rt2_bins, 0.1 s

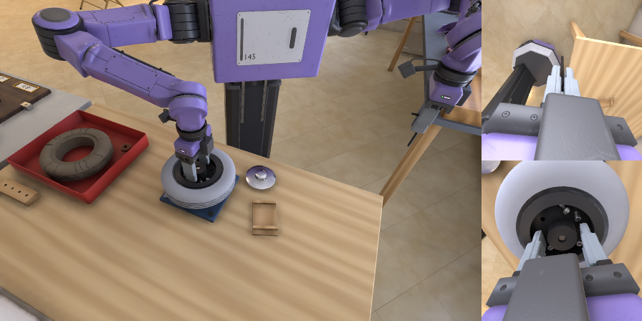R 386 -238 94, 0 0 -100, 84 -54 0, 57. L 441 300 227, 0 0 -100, 83 -56 0, 8. Base. Camera 872 -207 637, -67 12 -73, 15 99 2

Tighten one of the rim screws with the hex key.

0 128 128 128 128 128 128 102 128 128 128 128 128 128 255 128 128 128
